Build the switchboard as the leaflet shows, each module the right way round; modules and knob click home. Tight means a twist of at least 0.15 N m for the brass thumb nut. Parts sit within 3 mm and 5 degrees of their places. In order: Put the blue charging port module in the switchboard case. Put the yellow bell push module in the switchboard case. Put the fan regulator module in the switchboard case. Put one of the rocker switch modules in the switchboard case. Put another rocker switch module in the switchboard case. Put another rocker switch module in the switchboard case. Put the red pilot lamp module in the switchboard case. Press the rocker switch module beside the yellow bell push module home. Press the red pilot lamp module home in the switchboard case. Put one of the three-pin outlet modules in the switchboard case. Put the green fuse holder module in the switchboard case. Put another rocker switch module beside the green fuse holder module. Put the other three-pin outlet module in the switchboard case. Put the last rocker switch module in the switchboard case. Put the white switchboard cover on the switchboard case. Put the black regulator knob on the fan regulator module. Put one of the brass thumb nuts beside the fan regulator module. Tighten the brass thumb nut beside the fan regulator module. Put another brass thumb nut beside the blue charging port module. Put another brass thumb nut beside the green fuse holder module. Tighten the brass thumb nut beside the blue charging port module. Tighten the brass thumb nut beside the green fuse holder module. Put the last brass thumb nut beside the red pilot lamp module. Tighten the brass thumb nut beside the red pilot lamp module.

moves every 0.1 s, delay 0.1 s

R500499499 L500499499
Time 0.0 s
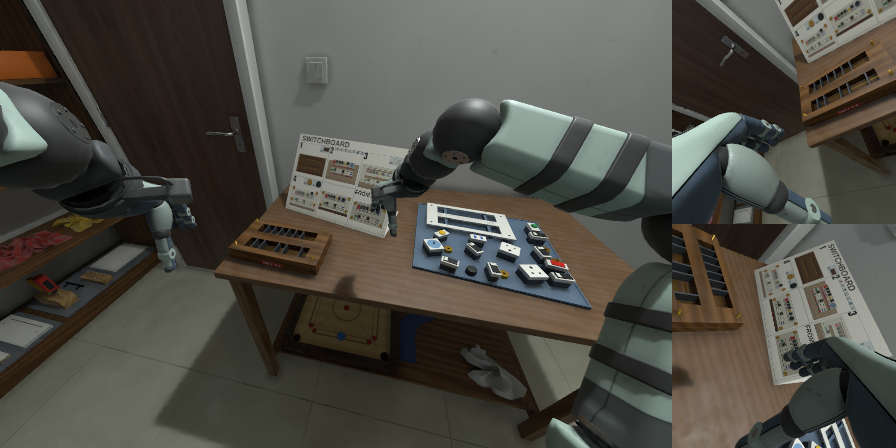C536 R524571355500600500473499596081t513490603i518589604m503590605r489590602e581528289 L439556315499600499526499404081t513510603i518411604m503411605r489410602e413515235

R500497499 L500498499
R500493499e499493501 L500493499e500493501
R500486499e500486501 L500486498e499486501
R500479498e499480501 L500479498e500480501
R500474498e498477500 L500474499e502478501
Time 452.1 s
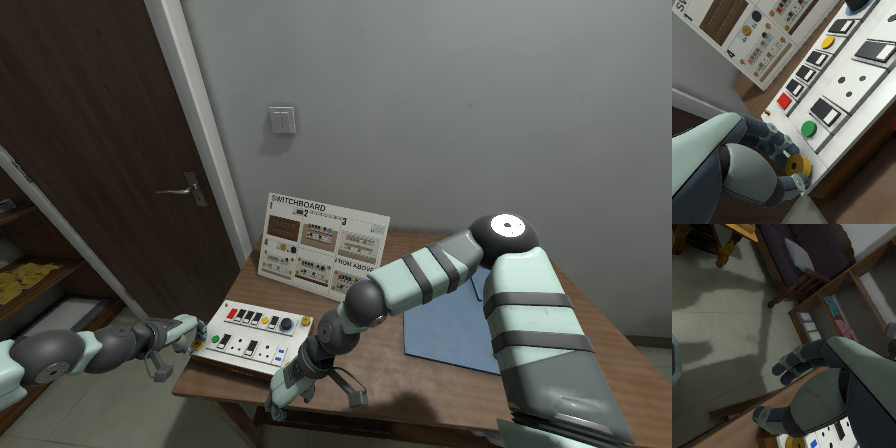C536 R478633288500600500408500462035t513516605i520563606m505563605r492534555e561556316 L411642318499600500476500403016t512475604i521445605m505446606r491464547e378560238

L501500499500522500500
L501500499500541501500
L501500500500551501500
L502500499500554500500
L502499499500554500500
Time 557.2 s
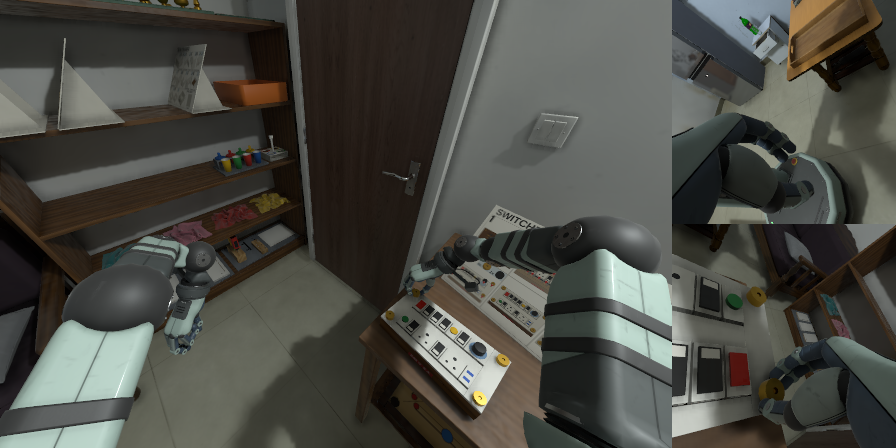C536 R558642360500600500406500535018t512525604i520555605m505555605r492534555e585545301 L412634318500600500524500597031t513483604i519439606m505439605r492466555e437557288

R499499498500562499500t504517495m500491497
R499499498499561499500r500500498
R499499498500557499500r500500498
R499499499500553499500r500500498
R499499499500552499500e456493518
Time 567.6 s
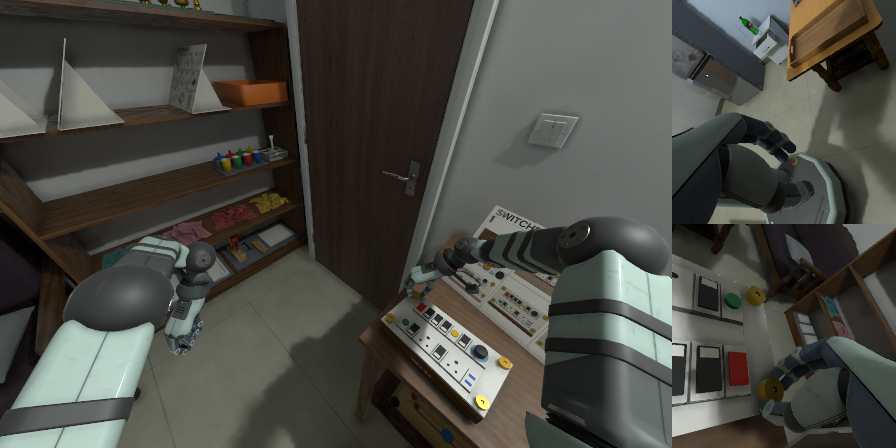C536 R558642358499600499406500534018t511524604i520554605m505555605r492534554e586546301 L412634318500600500524500597031t513483604i519439606m505439605r492466555e437557288

R499499498500562499500t504513496i499495498m500492497e507481481
R499499500500563499500t505512497i499497499r500500498
R500499500500559499500t508513496m499489495r500500498
R501499501500555499500t511515496i498496499m499487495r500500498
R499499499500551499500t512515496i498493498r500500498
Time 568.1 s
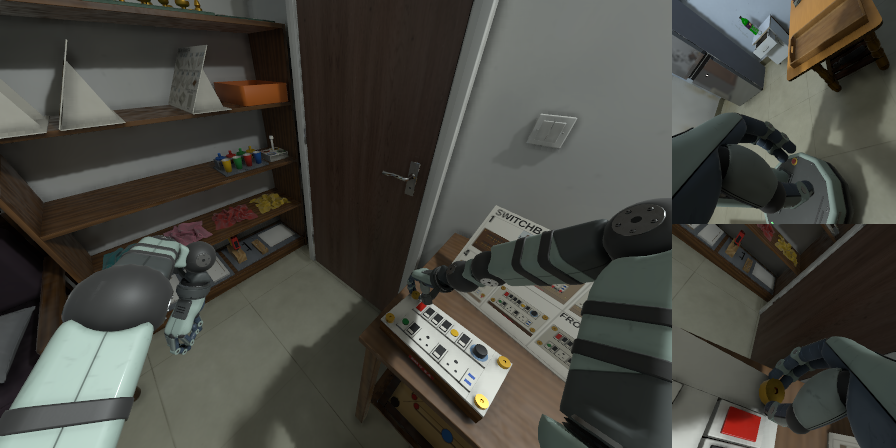C536 R558642358499600499484501599016t507526603i521554605m505555605r492534551e582537297 L412634319500600500524500597031t513483604i519439606m505439605r492466555e436557288

R499499499500551499500t512515496m499490497r500500498
R499499499500550499500i498491498r500501498
R498499499500554499500
R497499500501559499500t512514496i498490497m500495498r500501498
R495499502501562499500t512513495i498490496m500500499
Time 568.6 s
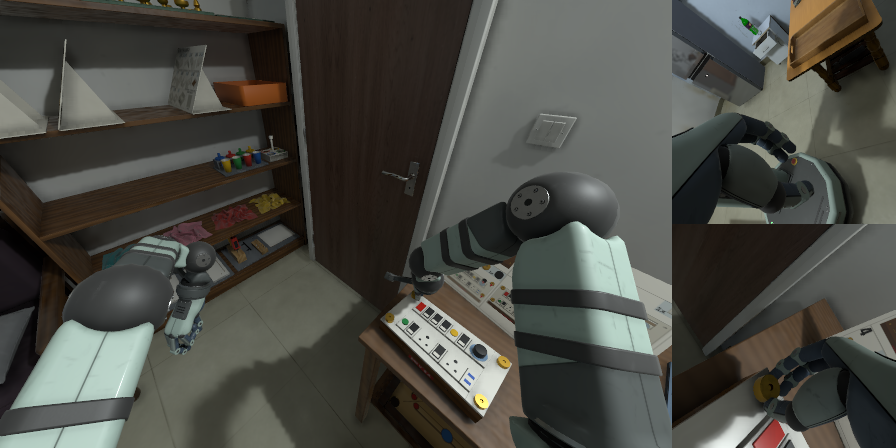C536 R559642358500600499571500570009t508529603i520554606m504547603r492535548e555537307 L412634319500600500524500597031t513483604i519439606m505439605r492466555e436557289

R494499504501563500500t513512496i498491497m501500500r500501499
R493499505501563500500t507513496i499491498m500497500
R494498505501563500500
R495499502501545501500t504505498i500498499m500498499r500500501
R495500501501521501500t507494502i500506501m500503500r500499504
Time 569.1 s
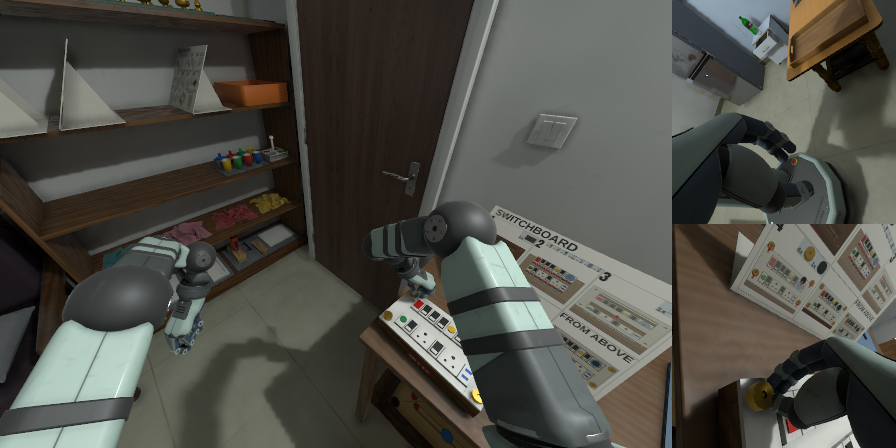C536 R558642358501600500597499475000t504536600i519546604m506552605r492536547e541552315 L412634319500600500524500597031t513483604i519439606m505439605r492466555e437557288

Rt508484504i501513502m500508500r500498507
Rt507481504i501514502m500509500r500500506
Rt509478504m499509500r500499505
Rt511477504m499504500
Rt512477503
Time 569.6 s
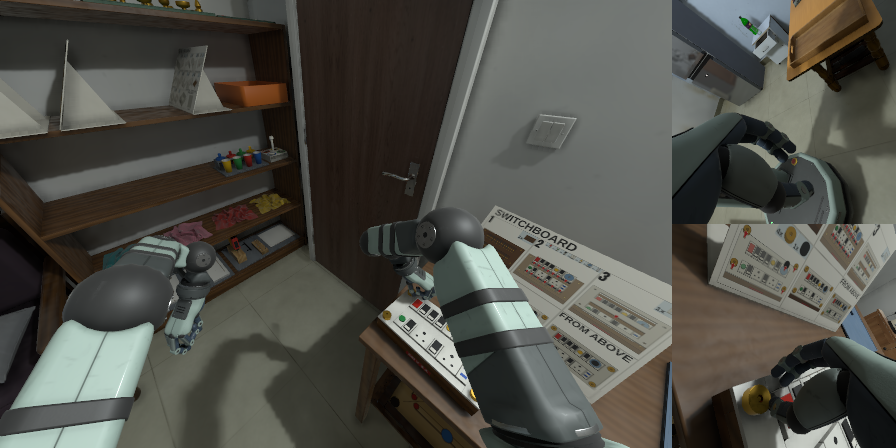C535 R558642359502600501595499470020t507529601i520561605m505562605r492534555e540553316 L412634319500600500524500597031t513483604i519439606m505439605r492466555e437557289

Rt513476503m500499500
Rt514476503
Rt514476502
Rt515476502
Rt515477501
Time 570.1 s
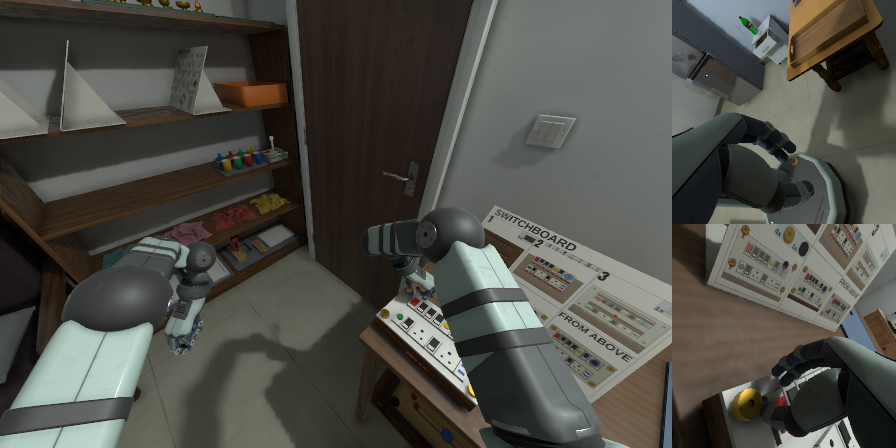C535 R558641359502600501595499470027t511521603i520561605m505561605r492534555e540553317 L412634319500600500524500597031t513483604i519439606m505439605r492466555e436557289

Rt514477501
Rt514478500
hold
Rt513480499
Rt512481499
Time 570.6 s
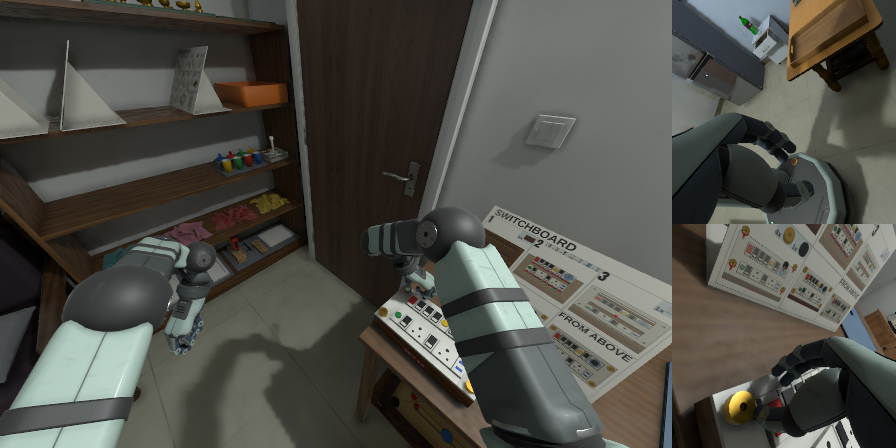C535 R558641359501600501595499470033t514516604i520561605m505561605r492534555e540553317 L412634319500600500524500597031t513483604i519439606m505439605r492466555e436557289

hold
Rt510483500
Rt509484500
Rt508486500
Rt507487500
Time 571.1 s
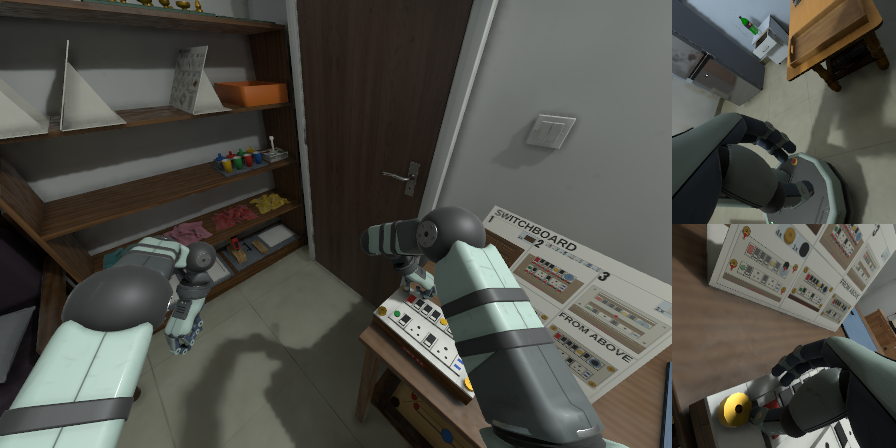C535 R558641359501600501595499470036t516512605i520561605m505561605r492534555e540553316 L412634319500600500524500597031t513483604i519439606m505439605r492466555e436557289

Rt506488500
Rt506490500
Rt505491500
Rt504492500
Rt504493500
Rt503495500
Rt502496500
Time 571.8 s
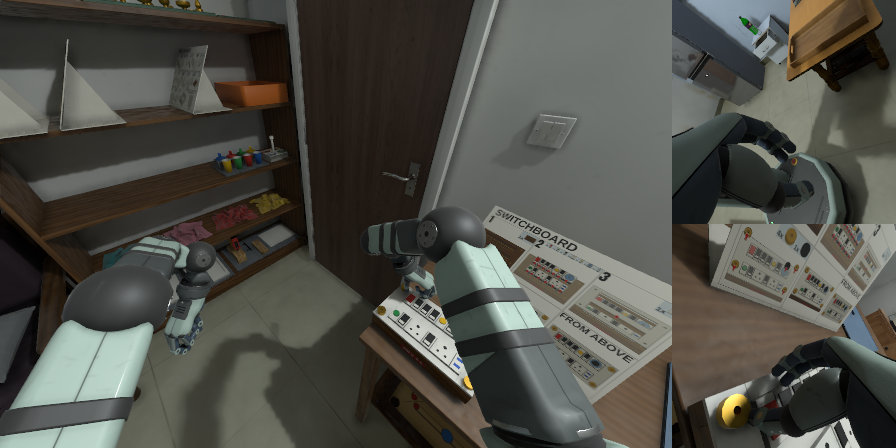C536 R558641359501600501595500470037t516512605i520561605m505561605r492534555e540553316 L412634319500600500524500597031t513483604i519439606m505439605r492466555e437557289

Rt502497500
R498501500t502498500
R499496500t501499500
R499491500t501500500
R499487500t501501500
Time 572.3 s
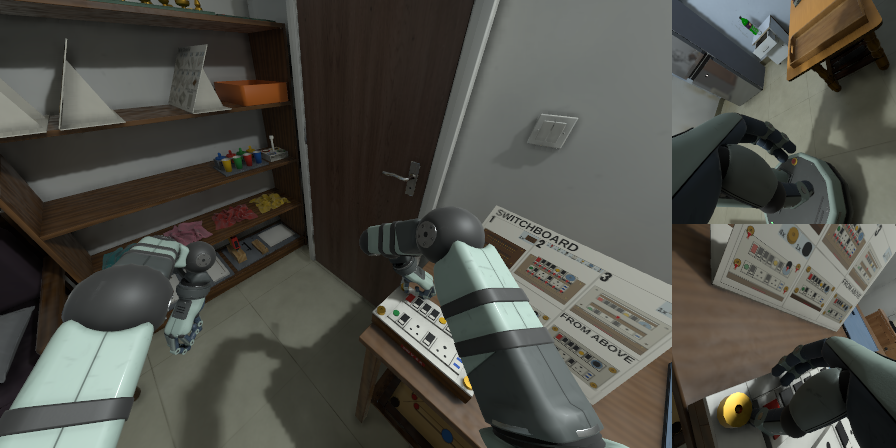C536 R557641359501600501596500470037t515512605i520561605m505561605r492534555e540552315 L412634319500600500524500597031t513483604i519439606m505439605r492466555e437557288

R499487498t499504500
R500491498t498505499e494496497
Rt497505499
hold
hold
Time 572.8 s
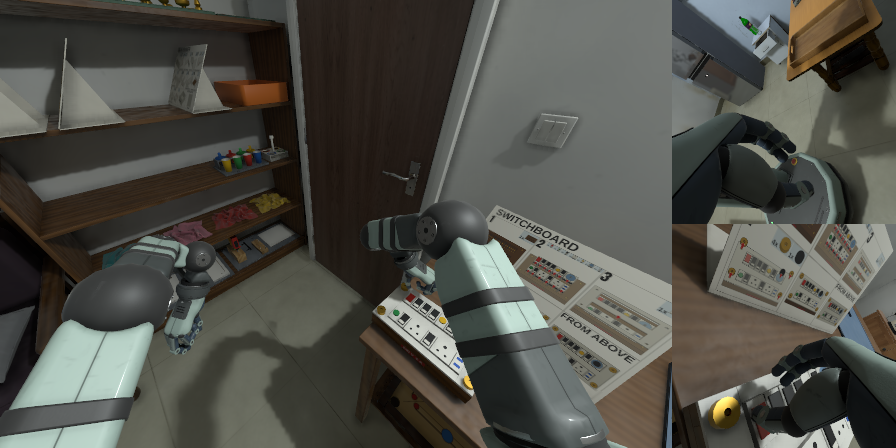C536 R557636359500600501596500470032t513517604i520561605m505561605r492534555e539549314 L412633319500600500524500597031t513483604i519439606m505439605r492466555e437557288

R496499503500488500500
R492499507499475501500
R488500510499464501500
R487502512500458500500
R488504511500461500500
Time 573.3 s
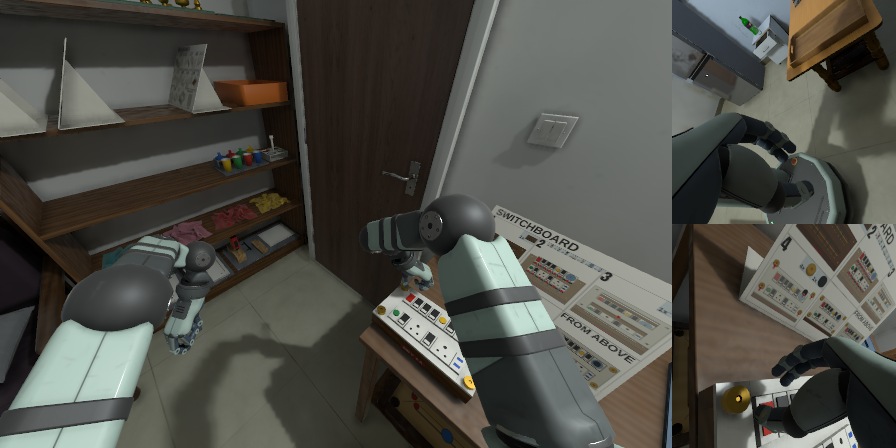C536 R554637363500600499600500509031t512517604i520561605m505561605r492534555e539543311 L412634318500600500524500597031t513483604i519439606m505439605r492466555e437557288

R490505509500469500500
R494504505500482501500
hold
hold
hold
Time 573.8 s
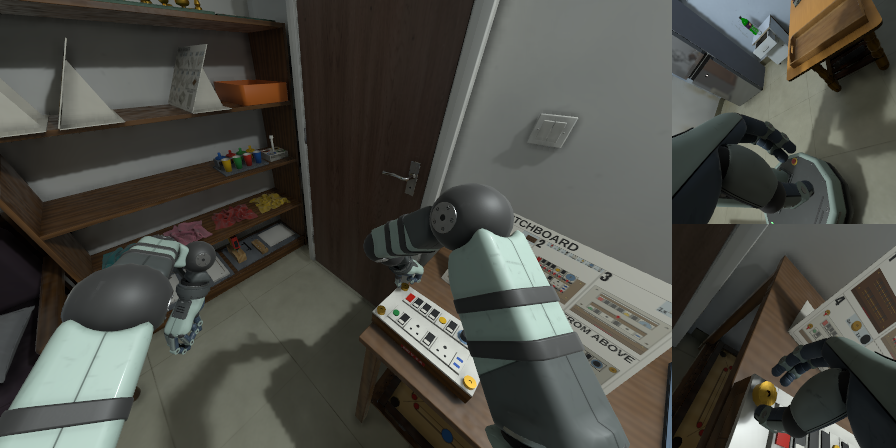C536 R550638366500600499589501545031t512517604i520561605m505561605r492534555e541541309 L412634319500600500524500597031t513483604i519439606m505439605r492466555e437557288

R501501498501501499500
R501504498
R500507499
R500507499
R500505499
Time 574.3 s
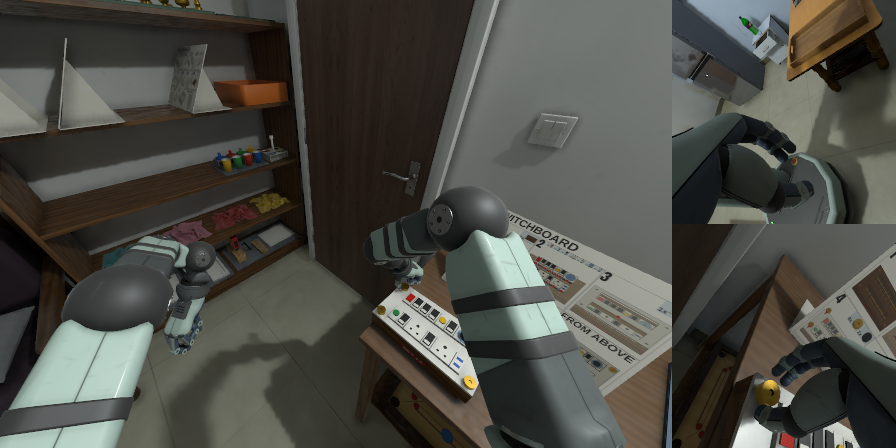C536 R550641366501600500590499545031t512517604i520561605m505561605r492534555e540543310 L412634319500600500524500597031t513483604i519439606m505439605r492466555e437557288

hold
hold
hold
R500499498500480501500
R500499498500459501500t500501500i500498500m500499500
R501499497500450501500t500504500i500494500m500495500
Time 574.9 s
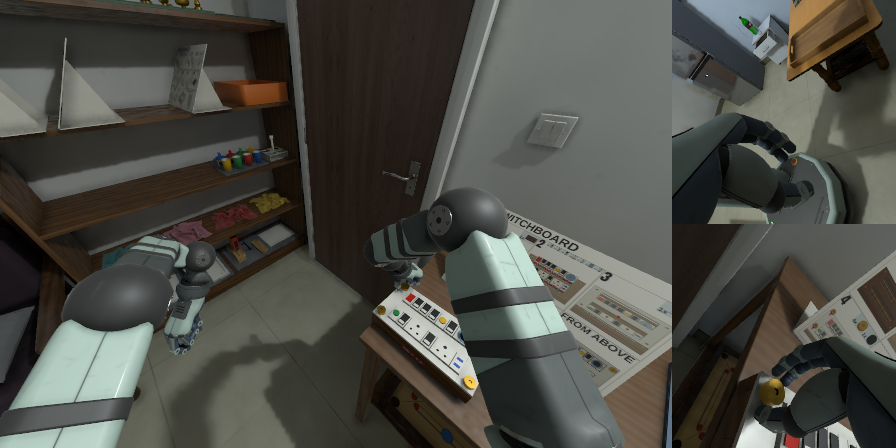C536 R551642366500600500580500561031t512517604i520561605m505561605r492534555e545539308 L412634318500600500524500597031t513483604i519439606m505439605r492466555e437557288

R500499498500453501500
R500499499501470501500t500504500i500494500m500495500
R499500499501488500500t500504500i500499500m500501500
Rm500501500
Rt500504500
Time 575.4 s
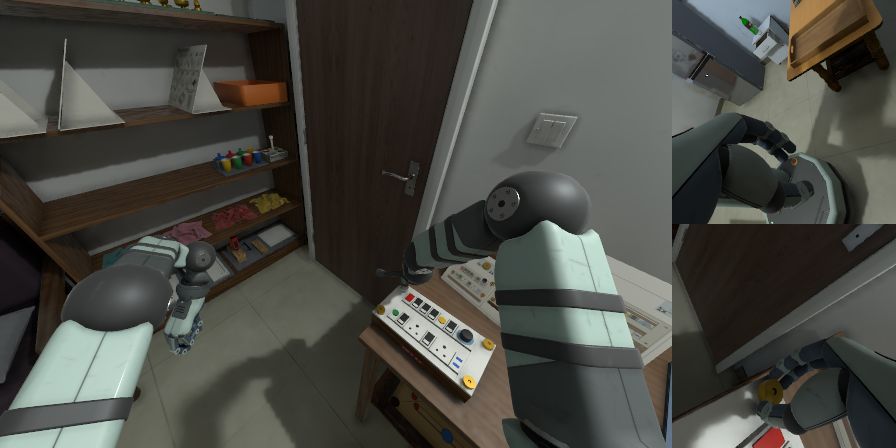C536 R550642366500600501536499593022t513522604i520556606m505557605r492534555e554535306 L412633319500600500524500597031t513483604i519439606m505439605r492466555e436557288

Rt500504500
Rt500504500
Rt500502500
Rt501509497i499494498m500494498r500500499
Rt502518493i498489497m500489496r500500498
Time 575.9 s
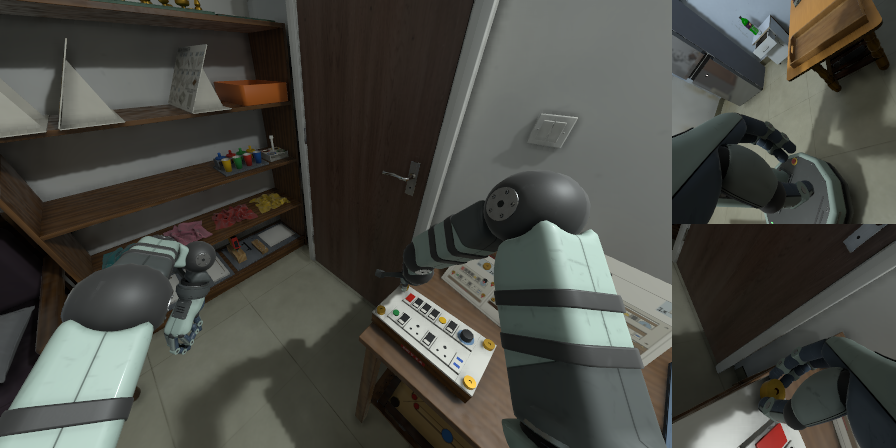C536 R550642366500600501537500593016t513527604i520554605m505557605r492534554e555535306 L412634319500600500524500597031t513483604i519439606m505439605r492466555e437557288

Rt503526488i498485495m499486494
Ri498487496r500500497
R500498499500502500500m499487495
R501498500500514500500r500500498
R501498500500526500500r500500498
R501498499500533499500r500500498
R501498499500534499500
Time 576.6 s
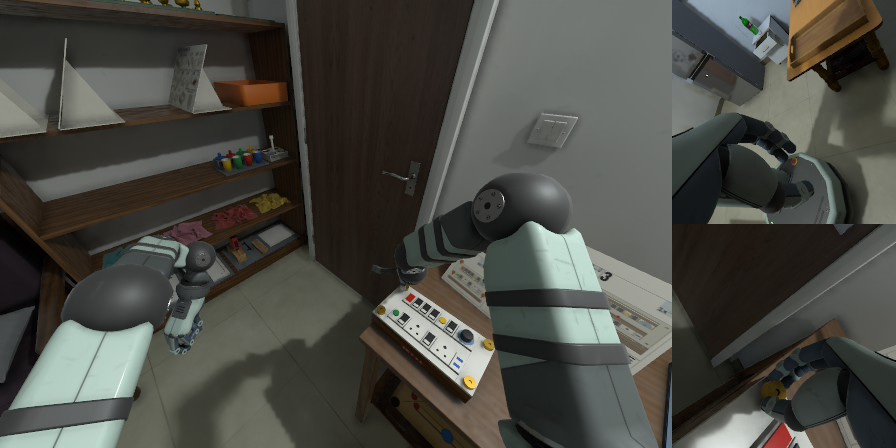C536 R550642366499600500558500582015t510527604i520552605m505557605r492534551e548537308 L412634319500600500524500597031t513483604i519439606m505439605r492466555e437557288

R502498499500534499500t508525489m500485494r500500498
R502498498500532500500
R502498497500522500500t513525490i498491497r500501498
hold
Rt517524490m498483493
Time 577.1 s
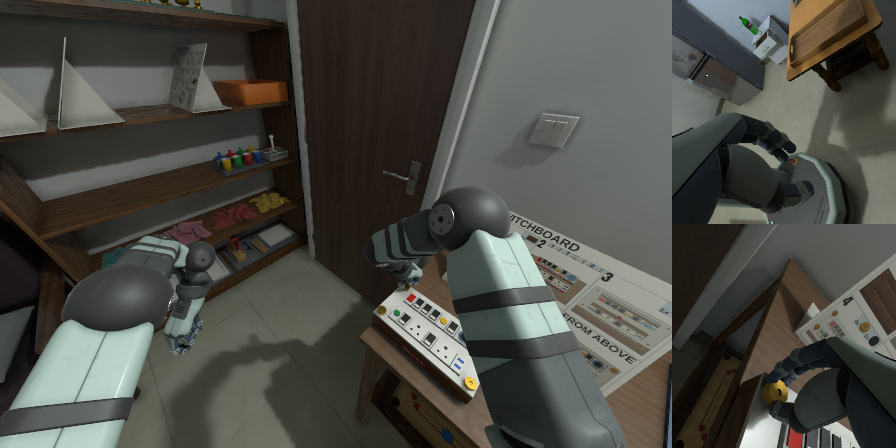C536 R550642366500600501589500545013t503529602i521549604m506559606r492534548e540543310 L412634318500600500524500597031t513483604i519439606m505439605r492466555e437556287

Rt514518494i498494498m498486495
Rt504506498i499498499m499495498
Rt493497500i500501500m501500500
hold
Rt492495501i501503501m501500500
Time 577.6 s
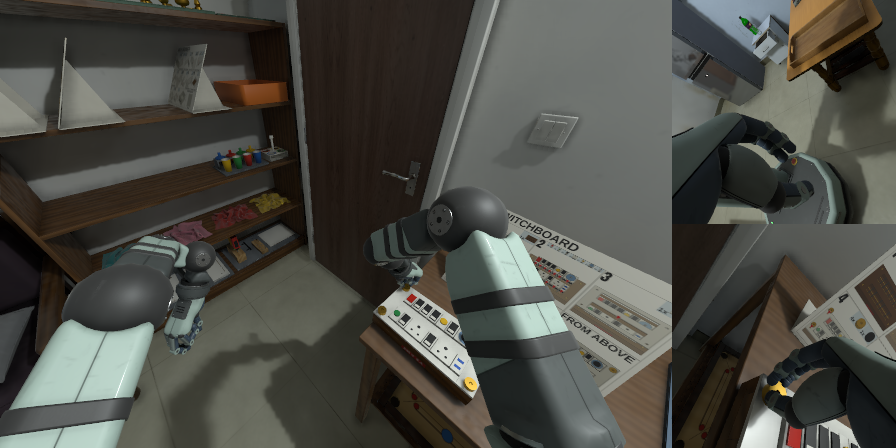C536 R550641366500600501590500545010t510532602i521549604m506560606r492535548e540542310 L412634318500600500524500597031t513483604i519439606m505439605r492466555e437557288

Rt494495500m500501499
Rt496493500i501505500m500503499
Rt500487501i501511500m500506499r500499503
Rt505488502i501514501r500499505
Rt508493502i500513501m499502500
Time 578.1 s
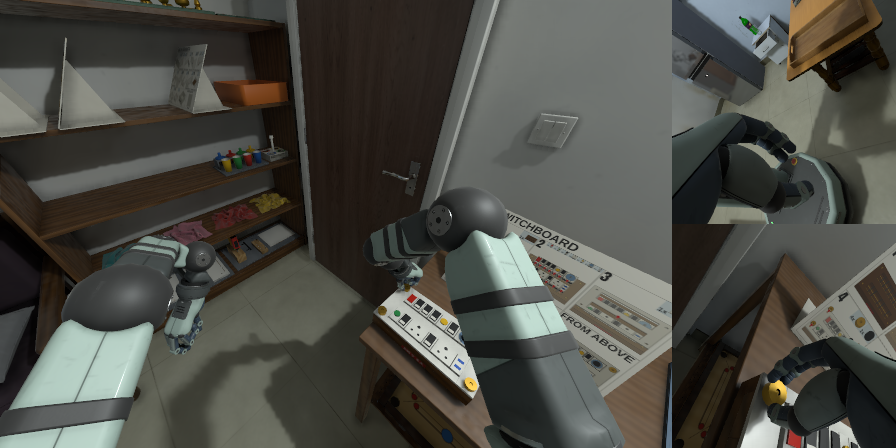C536 R550641366500600500590500545026t504522603i522556604m506565605r492534549e540543310 L412634319500600500524500597031t513483604i519439606m505439605r492466555e437557288

Rt507498501i498505501m499498500r500500504
Ri498499500m499497500r500500503
Rt502501500m500497500
Rm500497500
Rt501500500r500500501
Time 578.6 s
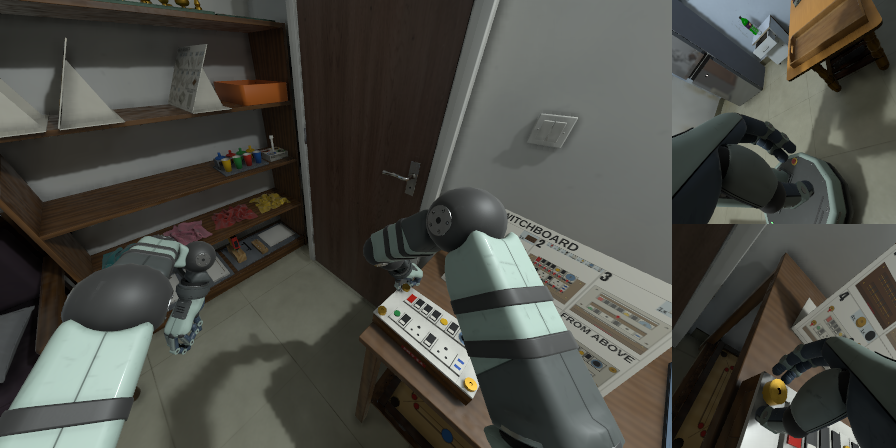C536 R550641366500600500589500545032t512518604i520562605m505562605r492534555e540543310 L412634319500600500524500597031t513483604i519439606m505439605r492466555e437557288

hold
Rm500499500
R501500499500491500500
R503500498500474500500
R504499497500462500500t500503500i500497500m500496500
R502499497500458500500t500504500i500496500m500495500
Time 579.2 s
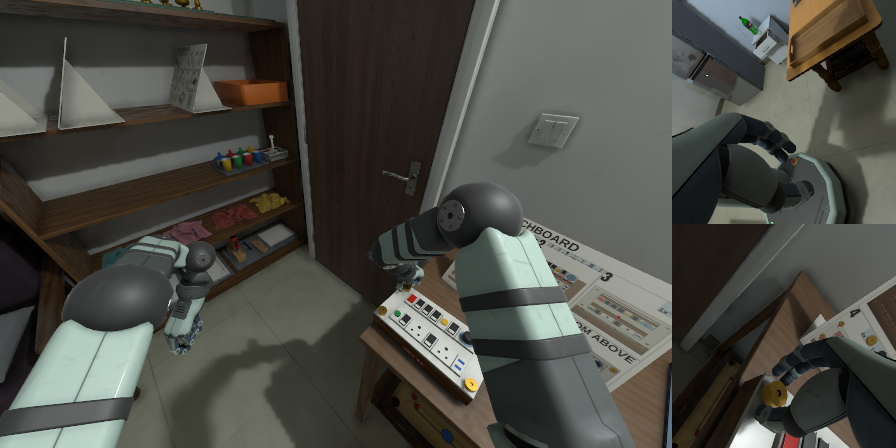C536 R551642366500600500571500570031t512518604i520561605m505561605r492534555e546538308 L412634318500600500524500597031t513483604i519439606m505439605r492466555e437557288

R501499498500466500500t500504500i500496500m500495500
R500499498500482500500t500504500i500496500m500495500
Rt500504500i500496500m500499500
R499500499t500504500i500496500
Rt500504500i500496500
